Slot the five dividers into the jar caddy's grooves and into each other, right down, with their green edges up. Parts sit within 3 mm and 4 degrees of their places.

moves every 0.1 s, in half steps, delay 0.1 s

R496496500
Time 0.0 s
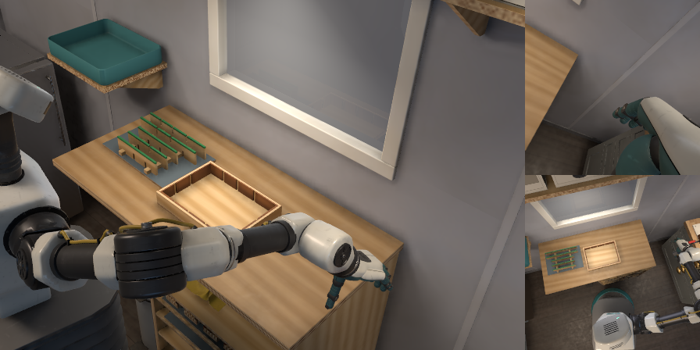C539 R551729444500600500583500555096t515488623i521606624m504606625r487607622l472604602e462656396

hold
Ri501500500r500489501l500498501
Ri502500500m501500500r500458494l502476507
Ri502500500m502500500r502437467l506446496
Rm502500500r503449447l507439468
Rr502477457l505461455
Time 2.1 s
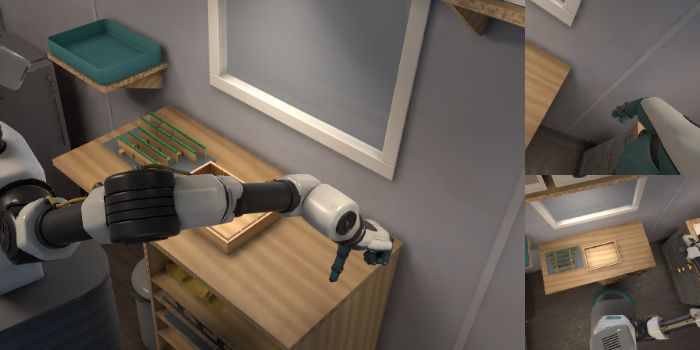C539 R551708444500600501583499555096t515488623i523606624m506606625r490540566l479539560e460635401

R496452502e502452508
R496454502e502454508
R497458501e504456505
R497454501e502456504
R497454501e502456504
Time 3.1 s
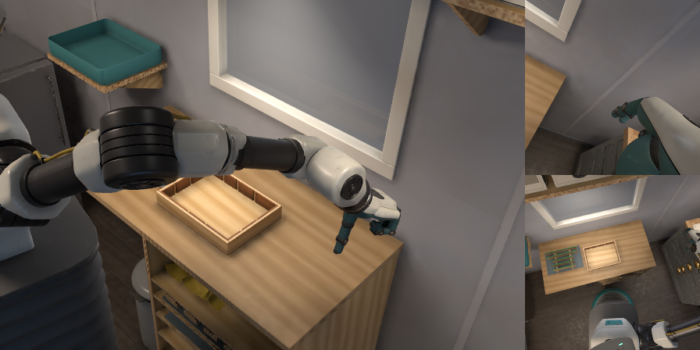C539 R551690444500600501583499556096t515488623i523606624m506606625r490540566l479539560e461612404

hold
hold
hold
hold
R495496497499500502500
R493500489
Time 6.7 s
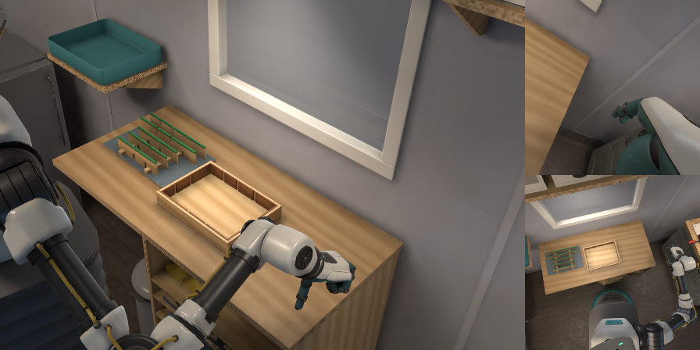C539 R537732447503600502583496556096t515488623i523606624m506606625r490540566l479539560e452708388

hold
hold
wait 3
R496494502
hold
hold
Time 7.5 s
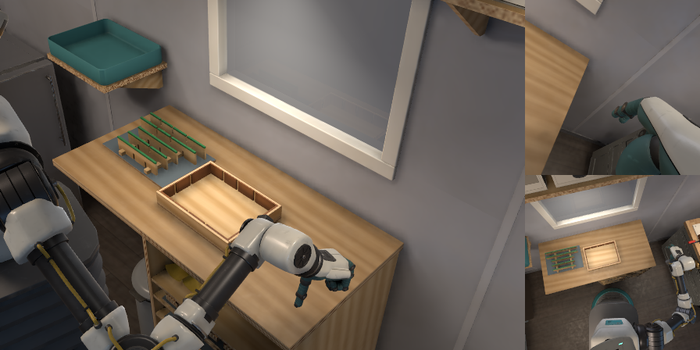C539 R536731448503600503583496556096t515488623i523606624m506606625r490540566l479539560e452709388

R498496503
B500502503
B500508512
B499517524
B499525536
R494494510 B498532547
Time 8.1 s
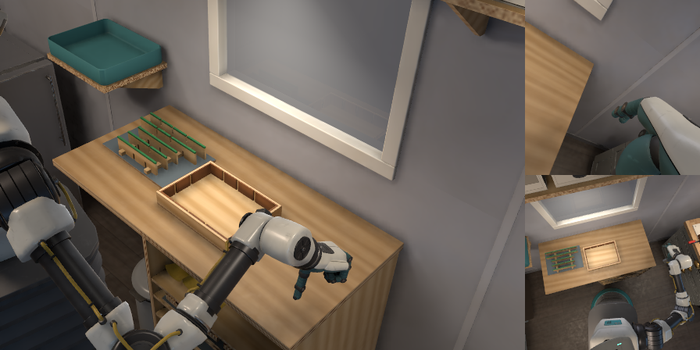C539 R535732456503600503581496559096t515488623i523606624m506606625r490540566l479539560e453709394

B497538556
B497543562
B496547570
B495550574
B495551576
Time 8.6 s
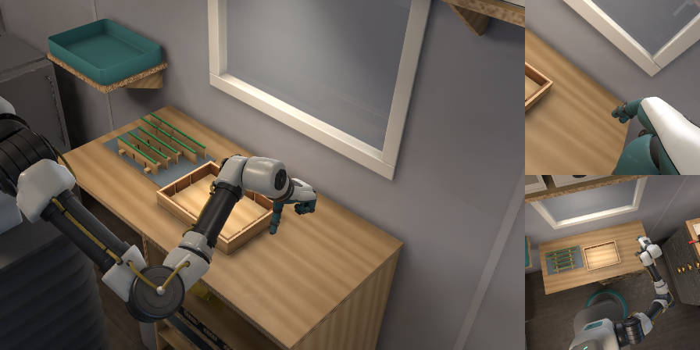C539 R520731509502600503566496575096t515488623i523606624m506606625r490540566l479539560e454709430

B495552577
B495550574
B496548570
B497543564
B497538558
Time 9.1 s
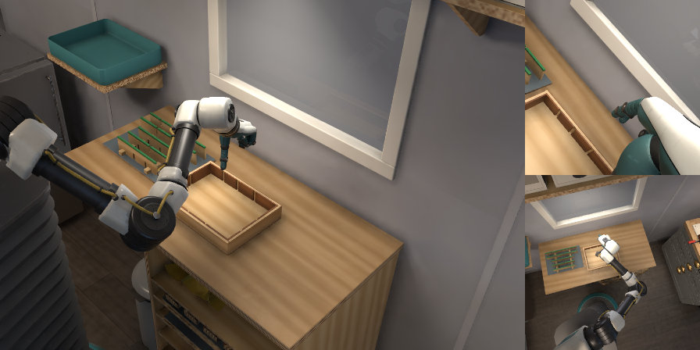C539 R485731568502600504542496591096t515488623i523606624m506606625r490540566l479539560e444709474

B497531547
B498526538
B499518527
B500510515
hold
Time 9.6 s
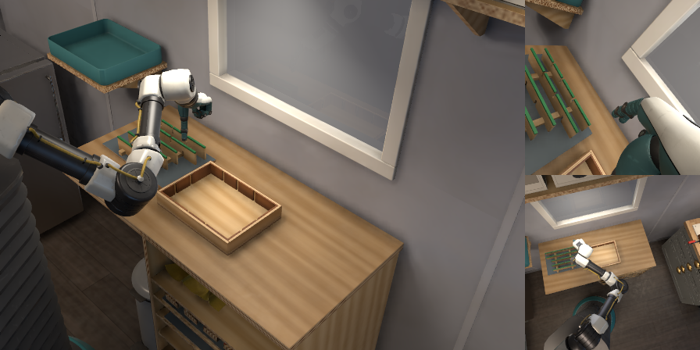C539 R456731598501600504526496596096t515488623i523606624m506606625r490540566l479539560e432709498

hold
hold
hold
hold
hold
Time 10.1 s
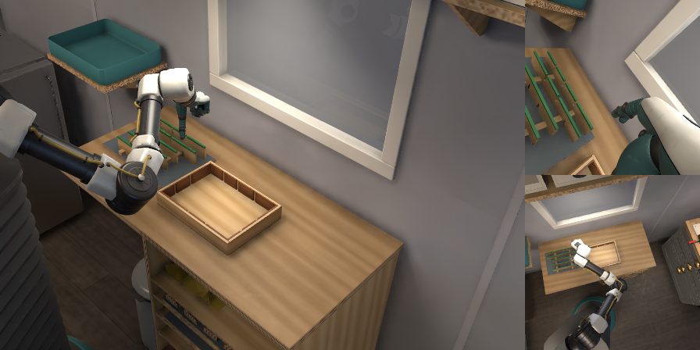C539 R456732599501600504525496597096t515488623i523606624m506606625r490540566l479539560e432709499

hold
hold
hold
R493514524500508500500t500504501i500494501m500495500
R483530551500518500500t500512501i500485501m500488500
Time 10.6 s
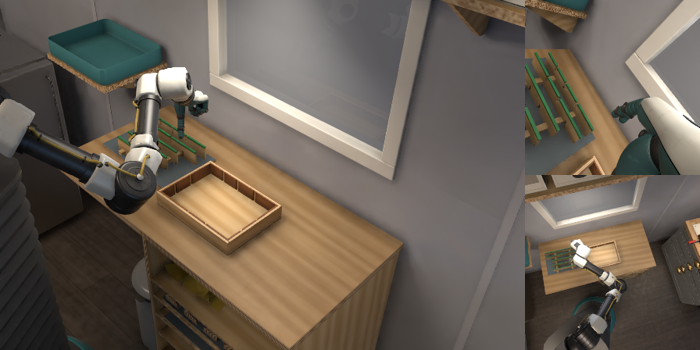C539 R455731599501600504525496597096t515488623i523606624m506606625r490540566l479539560e432709499

R472546577500524500500i501486501m500488500
R469554589501528498500t500513500i501489500m500488500
R466558594499530497500t500512500i500489500m500488500
R467558592498530499500t500513500i500489500m500488500
R468558591500530500500t500513500i500489500m500488500
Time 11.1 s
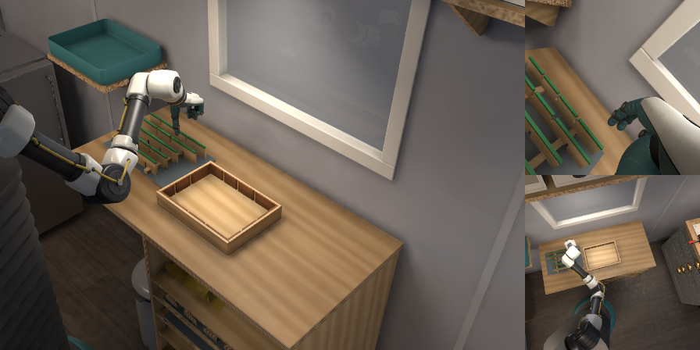C539 R450743617501600504545496589068t515505624i524587626m506589625r490540566l479539560e408728527

R469556589501530498500t500512500i500488500m500488500
R468552583499528497500t500510500i500488500m500488500
R470546576499526497500t500509500m500488500
R477536561501522498500t500509500i500494500m500495500
R483526543502516497500t500503500i500496500m500495500
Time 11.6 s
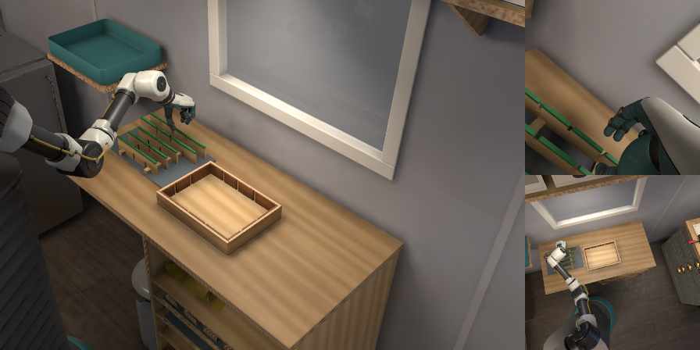C539 R443758639502600502565497576032t515522624i524568626m506570626r490540566l479539560e389725550

R491512523t500503500
R494502506i500497499m500498499
Rt500508499i499496499m500496499r500500498l500500499
Rt500502500i500499500m500498500r500500499l500499500
Ri500502500m500500501
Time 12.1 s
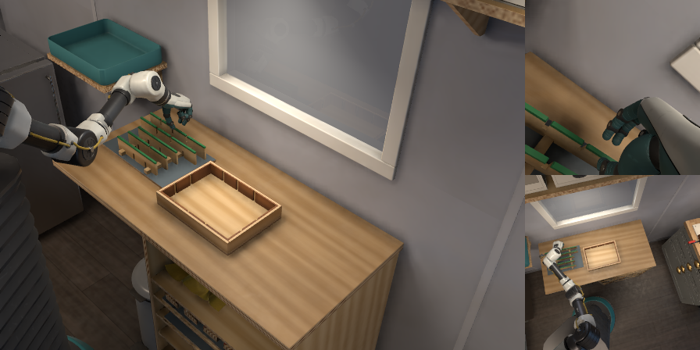C539 R441762645504600503570495571020t515528624i524563625m506565625r490540566l479539559e385722555

R497506501r500500501l500500501
R496524502
R495534504m500501500
R496534502
R497524501
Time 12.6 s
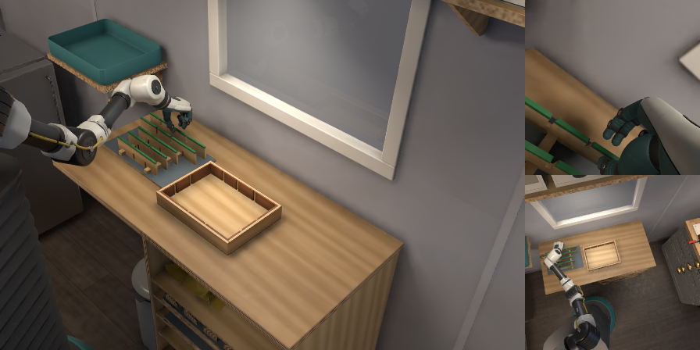C539 R441766646504600503570495571021t515529624i524565625m506565626r490540566l479539560e385722556

hold
hold
hold
Rt500505500i500496501m500494500
hold
Rt500505500i500495500m500494500
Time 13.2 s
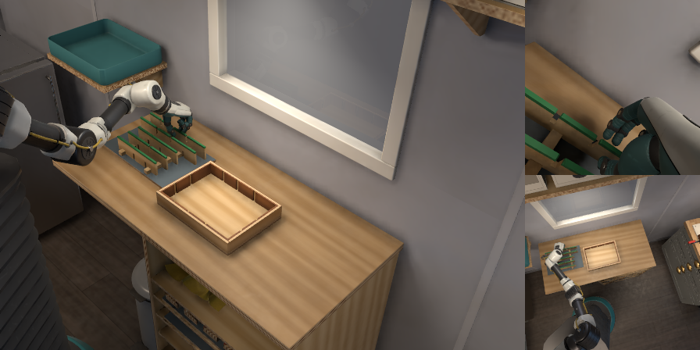C539 R441770646504600503570495571019t515530624i524564625m506564626r490540566l479539560e385722556

Rt500505500i500493500m500494500
Rt500504500i500493500m500494500
Rt500505500i500494500m500494500
Rt500501500i500495499m500497499
Rt500506498i499497498m500497498r500500499l500500499
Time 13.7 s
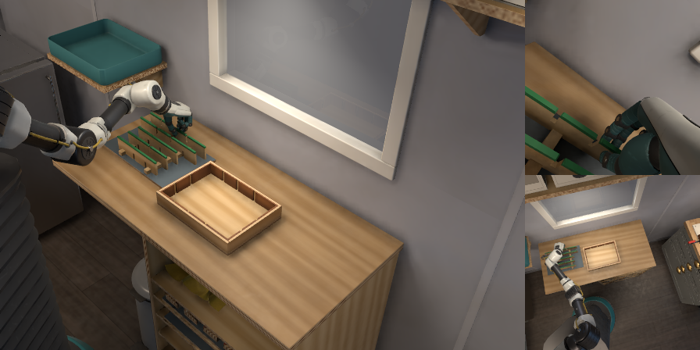C539 R441770646504600503570495571004t515536625i524555626m506555626r490540566l479539560e385722556

Rt501512495i499495497m500495496r500500497l501500497
Rt502517493i498494497m500494496
R497488498t502515495r500500497l501501497
R497472498i498493498m499493497r500500497l501500497
R497454498
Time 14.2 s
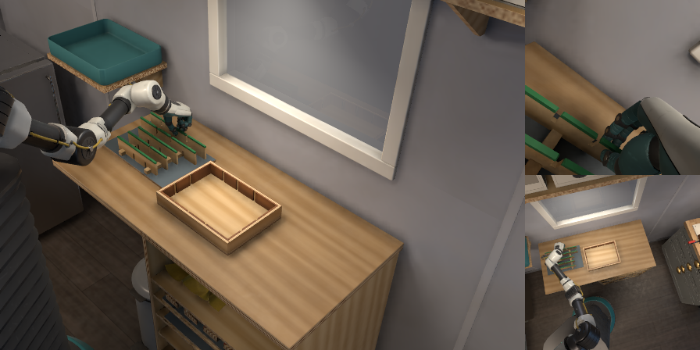C539 R441770646504600503570495571001t515538624i524554625m507554625r490540563l479539557e385722556

R498440499r500500497l500500498
R498434499
R498434499t501514495r500501497l500500498
R497450498
Rr500501498l500501498
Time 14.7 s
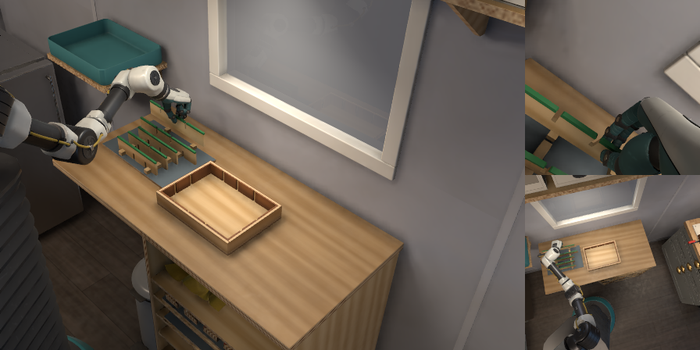C539 R441756646504600503570495571001t515538624i523554626m506554625r490540559l479540554e385721556

R497492498
Rr500501498
hold
Rr499501499l500501499 B499500499
B494497490
B484491474
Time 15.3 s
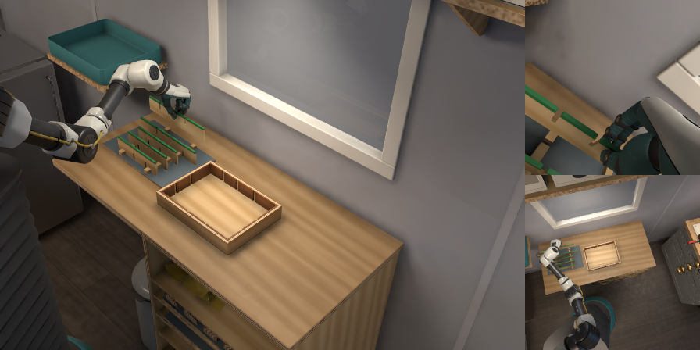C539 R441754646504600503570495571001t515538624i523554626m506554625r490542556l478541551e386721556

R501494491502500501500 B473486457
B466483446
R501492487 B464482443
B466483448
B473486458
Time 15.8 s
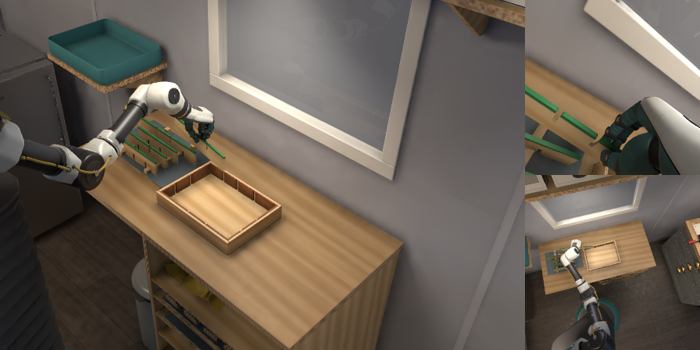C539 R464753607504600503581495559001t515538624i523554626m506554625r490542556l478542551e395721528

B485492474
hold
hold
hold
hold
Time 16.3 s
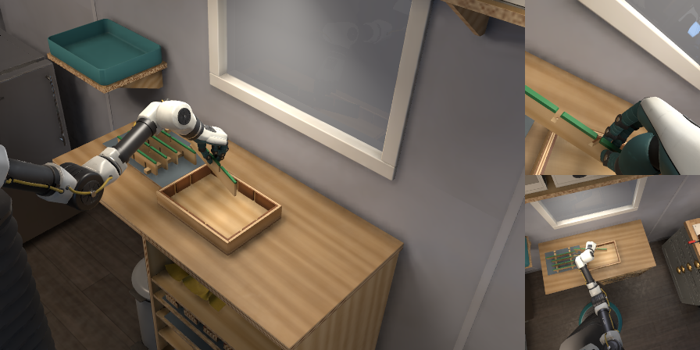C539 R473753587504600503586495551001t515538624i523554626m506554625r490542556l478542551e398720514

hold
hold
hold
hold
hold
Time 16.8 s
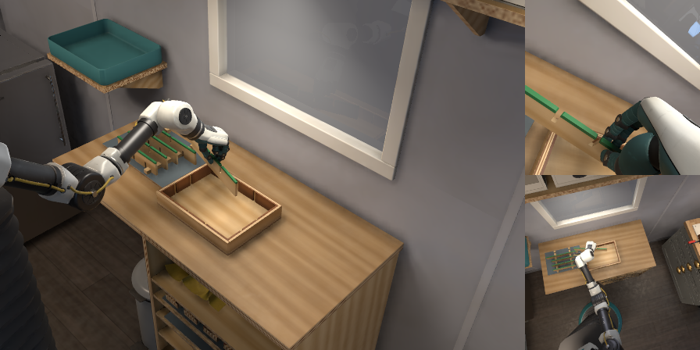C539 R473753587504600503586495551001t515538624i523554626m506554625r490542556l478542551e398721514

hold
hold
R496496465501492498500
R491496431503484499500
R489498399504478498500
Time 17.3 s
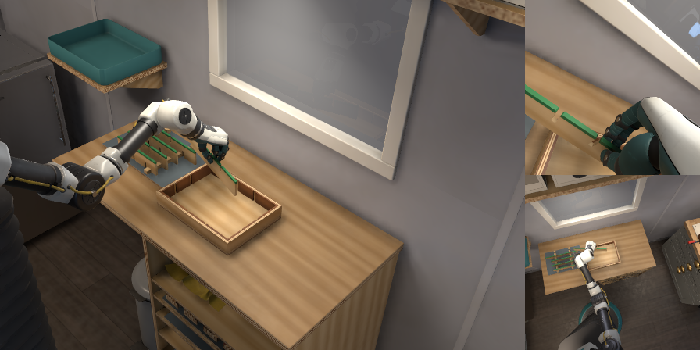C539 R473753586504600503585495553001t515538624i523554626m506554625r490542556l478542551e398722512

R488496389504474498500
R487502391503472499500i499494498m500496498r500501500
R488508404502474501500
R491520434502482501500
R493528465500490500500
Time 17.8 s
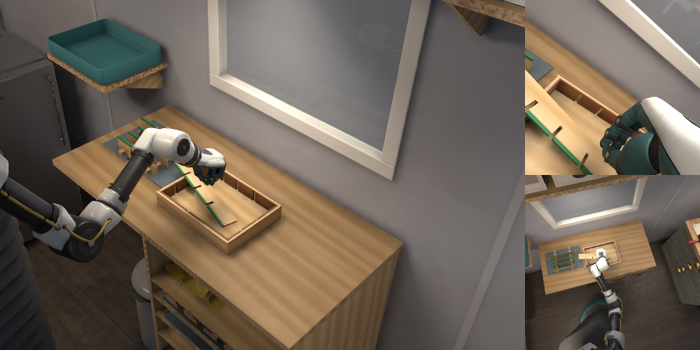C539 R471755560505600507571492570000t515543622i523551625m506551624r490543556l478542551e403734481

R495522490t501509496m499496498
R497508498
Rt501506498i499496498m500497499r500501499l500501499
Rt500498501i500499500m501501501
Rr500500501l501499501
